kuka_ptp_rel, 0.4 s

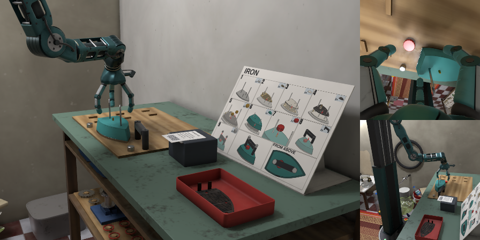R joints -36 15 76 34 -68 120, 393 294 87, 0 0 -100, -2 -100 0, 111, tips 0 -65 152, 55 32 153, -54 31 153. Torso joints 833. Base. Camera 238 -1181 440, 26 93 -26, 96 -27 1

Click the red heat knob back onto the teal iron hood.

PTP_REL {A1 -3.74, A2 4.37, A3 -13.97, A4 0.23, A5 11.84, A6 0.59}
GRIP(81.3)
SET_thumb({thumb_x 0.0, thumb_y 10.1, thumb_z 0.0})
SET_index({index_x -11.6, index_y -7.1, index_z -0.1})
SET_middle({middle_x 12.1, middle_y -7.0, middle_z 0.0})
